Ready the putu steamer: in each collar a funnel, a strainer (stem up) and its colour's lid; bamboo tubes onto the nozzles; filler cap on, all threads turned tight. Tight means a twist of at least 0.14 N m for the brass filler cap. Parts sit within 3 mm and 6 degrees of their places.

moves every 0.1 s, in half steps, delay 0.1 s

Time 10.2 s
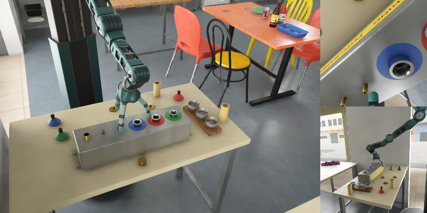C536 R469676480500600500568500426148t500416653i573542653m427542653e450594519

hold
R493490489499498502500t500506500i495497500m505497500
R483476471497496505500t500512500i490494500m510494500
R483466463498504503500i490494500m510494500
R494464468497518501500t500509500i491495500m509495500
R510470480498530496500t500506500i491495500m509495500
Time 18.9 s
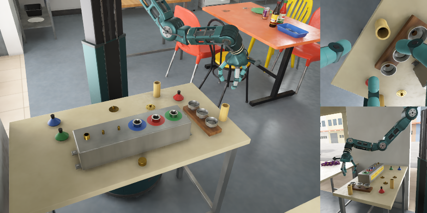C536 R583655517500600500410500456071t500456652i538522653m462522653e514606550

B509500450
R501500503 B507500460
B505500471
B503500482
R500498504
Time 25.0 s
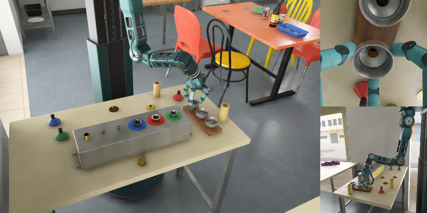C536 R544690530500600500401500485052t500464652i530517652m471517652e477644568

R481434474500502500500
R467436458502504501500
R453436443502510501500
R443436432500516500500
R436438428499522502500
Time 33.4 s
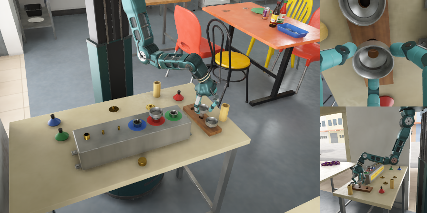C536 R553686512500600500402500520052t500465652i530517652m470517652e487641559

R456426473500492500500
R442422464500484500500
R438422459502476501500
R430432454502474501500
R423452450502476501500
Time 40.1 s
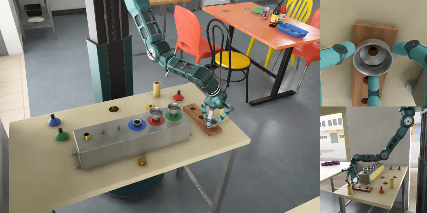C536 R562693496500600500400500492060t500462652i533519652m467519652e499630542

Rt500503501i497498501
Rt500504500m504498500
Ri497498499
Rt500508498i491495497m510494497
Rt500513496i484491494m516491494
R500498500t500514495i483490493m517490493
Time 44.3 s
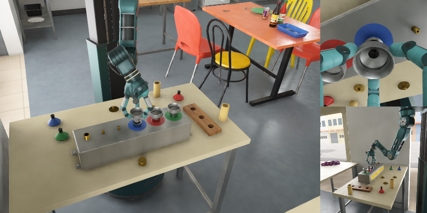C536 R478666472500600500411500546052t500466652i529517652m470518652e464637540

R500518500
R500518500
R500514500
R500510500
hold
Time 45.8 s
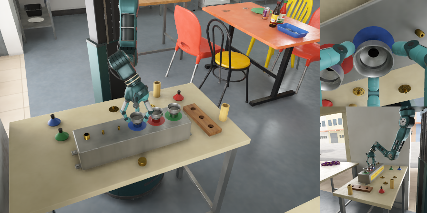C536 R478669472500600500411500546062t500461652i534519652m466520652e464637541

R491472518500506500500t500503500i498499500m502499500
R482478533500510500500t500509500i492495500m508495500
R472480549500514500500t500511500i490494500m510494500
R461484567500520500500t500511500i490494500m510494500
R454488578500526500500t500495500i504503500m496502500
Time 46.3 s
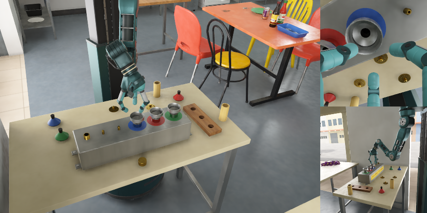C536 R474662480500600500415500553048t500468652i528516652m472516652e463639544

R451500580502528501500t500489500i510506500m491505500
R453516577502526501500t500503500i498499500m502499500
R456538571502524501500t500512500i491495500m509495500
R457556570500522500500t500512500i490494500m510494500
R457568570500516500500t500501500i498499500m502499500
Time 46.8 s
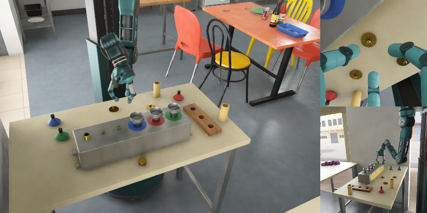C536 R462666499500600500430500571041t500472652i525515653m474515653e462644563

R458570572502514501500t500505499i494496498m506496498
R456566574502512501500t500502500i498499500m502499500
R458560572500510500500t500503499i497498499m504498499
R461552567499510502500t500506498i492495497m509495497
R466544563501508503500t500501500i500500501m500500501
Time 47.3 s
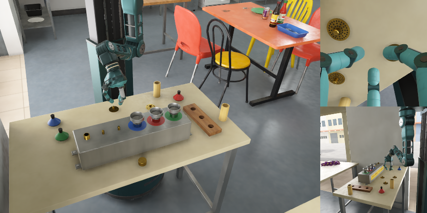C536 R451683518501600500438501579031t500476652i521512652m479512652e469645586

R471534555502508501500t500504499i495497498m505497498
R474526545502506501500t500498502i503502502m497502502
R481520535502504501500t500498501
R484516526502502501500
R492508514500502500500
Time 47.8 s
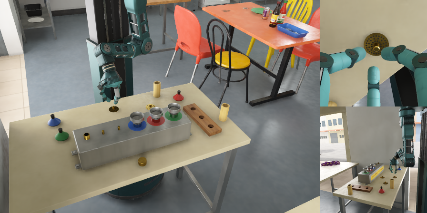C536 R445690530500600500443500582027t500478652i519511652m481511652e478644593

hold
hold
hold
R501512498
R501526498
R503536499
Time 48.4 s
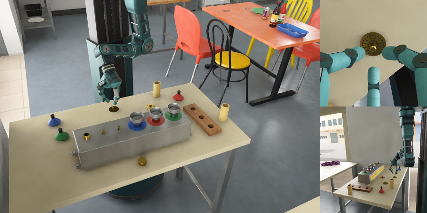C536 R444692531500600500443500582029t500477652i520511652m481511652e479643593

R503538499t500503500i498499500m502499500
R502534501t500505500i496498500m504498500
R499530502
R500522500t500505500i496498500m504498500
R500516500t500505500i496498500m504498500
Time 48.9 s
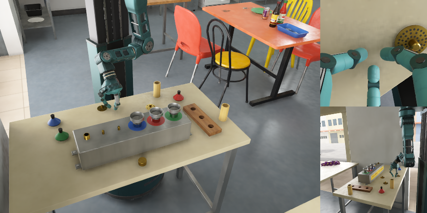C536 R444701531500600500443500582021t500482652i517510652m484509652e479643593

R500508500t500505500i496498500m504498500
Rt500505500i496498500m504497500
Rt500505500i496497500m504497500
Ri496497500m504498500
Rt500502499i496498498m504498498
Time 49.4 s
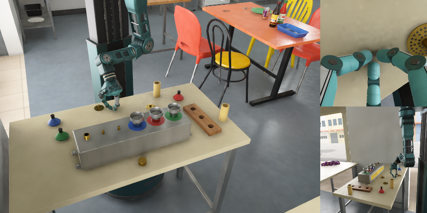C536 R444703531500600500443500582008t500489652i511507653m489506653e479643593

Rt500506497i492495496m508495496
R500496500t500500501i499499500m501500500
R498482499500502500500t500499501
R496464500500506500500t500494501i505503501m495503501
R483450501500514500500t500490500i509505501m491505501
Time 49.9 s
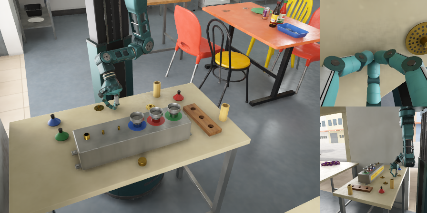C536 R444700531500600500444500583003t500490653i508505652m492505652e479643593

R469448504500520500500t500488500i511506500m489506500
R452456506500522500500t500491500
R441470508500524500500i505503500
R436486508502522501500
R444498507502518501500
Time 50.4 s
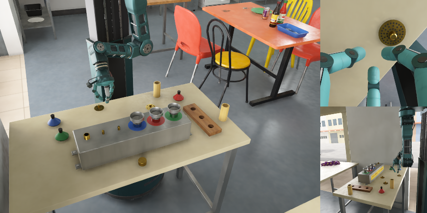C536 R433690532500600499460501592028t500478653i519511652m481511652e478644589

R457506504502512501500
R470508503500510500500
R485506502
hold
hold
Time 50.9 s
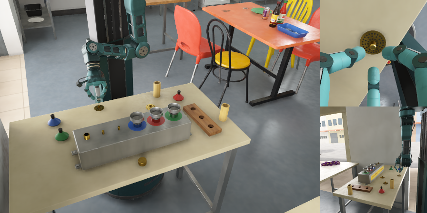C536 R425691533500600500469500595028t500477653i520511652m481511652e475645584

hold
R501514498
R502526497
R502536497
R501538498t500503500i498499500m502499500
R502536501t500505500i496498500m504498500
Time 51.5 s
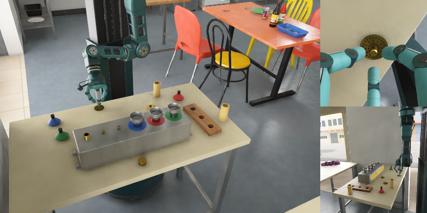C536 R425696533500600500468500595028t500477653i520511652m481511652e475645584

R502530501t500505500
R500522500t500505500i496498500m504498500
R500516500t500505500i496498500m504498500
R500508500t500505500i496498500m504498500
Rt500505500i496498500m504498500
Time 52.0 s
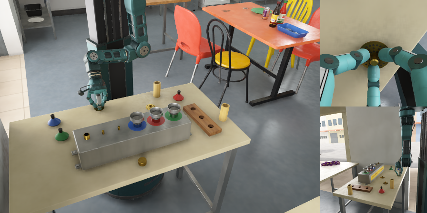C536 R425702533500600500468500595016t500485652i515508652m486508652e475645585

Rt500504500i496498500m504498500
Rt500503500i496498500m504498500
Rt500503498i497498498m503498498
R501506503t500506496i492495495m508495495
R502504501t500510494i487493492m513493492
R504492498
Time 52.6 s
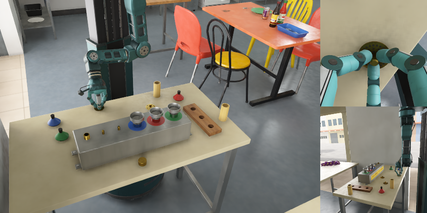C536 R425702533500600500468500595008t500489652i511507652m489506652e475645585

R511478490
R520468475500498500500
R533464462500496500500
R544458447500496500500
R553452437500494500500
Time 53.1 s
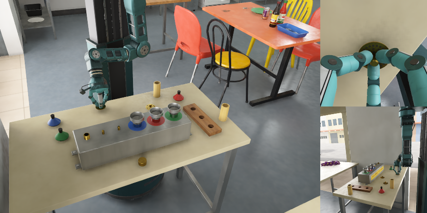C536 R429697528500600500467500594007t500489651i511506652m490506652e475645586

R559444428500494500500
R560440426498494499500
R561436427498492499500
R560434429498492499500
R559430431500490500500
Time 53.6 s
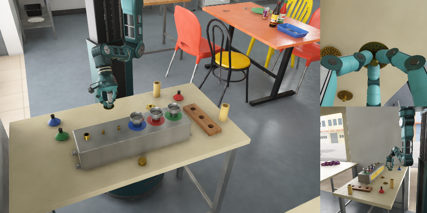C536 R444683511499600500462500592007t500489651i511506652m490506652e467646582

R558428433501490498500
R558428433501490498500
R557432434498490499500
R557446434498490499500
R559462435500490500500
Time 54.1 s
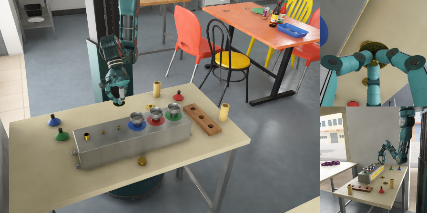C536 R459665493499600500454499589007t500489651i511506652m490506652e462644562

R561482436
R558496440498496499500
R550504446
R542506455
R531508465
